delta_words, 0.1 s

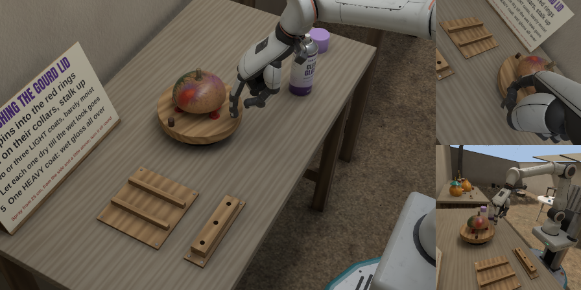R 127 981 1016, 27 96 -5, -95 28 17, 0, tips 46 111 134, 41 156 172, 8 57 91, -14 53 84, -31 53 77. Base. Camera 1920, 0 74 67, 100 0 0

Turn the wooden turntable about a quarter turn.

R left 6 down 24 away 8 tipleft 1i500500500m500500500r500500500l500500500 B500500500
